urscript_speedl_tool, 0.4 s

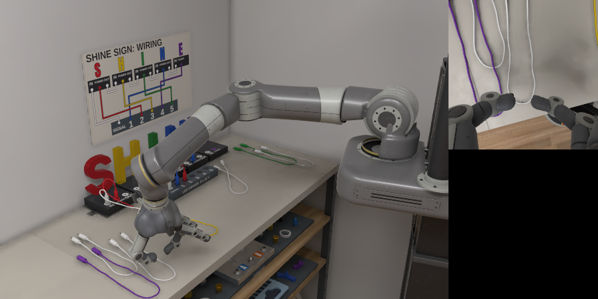R -168 747 1047, -2 98 19, 78 -10 61, 23, tips 0 -24 158, 30 124 157, 0 22 160, -30 125 157. Base. Camera 804, 0 40 92, 100 1 0

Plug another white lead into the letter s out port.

speedl(in_tool([0.226, 0.000, -0.042, 0.63, -0.02, 0.02]), a=5)
rq_move(217)
set_thumb([0.000, 0.000, 0.000])
set_index([0.000, 0.000, 0.000])
set_middle([0.000, 0.000, 0.000])
set_ring([0.000, 0.000, 0.000])
set_base([0.000, 0.000, 0.000])
